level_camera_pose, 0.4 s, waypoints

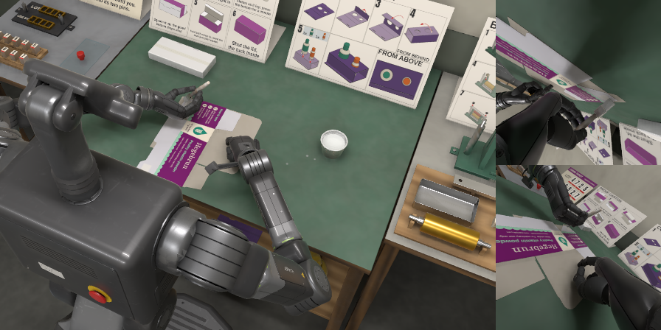R -17 1181 872, -9 98 19, -15 -21 97, 0, tips 32 78 95, 29 110 121, 5 40 64, -10 38 59, -22 37 54. L -137 1102 1057, 70 0 71, -55 -64 54, 8, tips 15 -34 125, 21 -58 125, 4 -57 126, -12 -53 121, -28 -54 109. Base. Camera 1976, 1 81 59, 100 -1 0
R496795468491598519485479597000t500500500i500500500m500500500r500500500l500500500 L466776514570500571445436554008t500500500i500500500m500500500r500500500l500500500 B500500500

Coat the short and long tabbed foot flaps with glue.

R496796468491598518485481597000t500500501i500495501 L466775514570500571445436554000t502487496i500507498m500504498r501502499
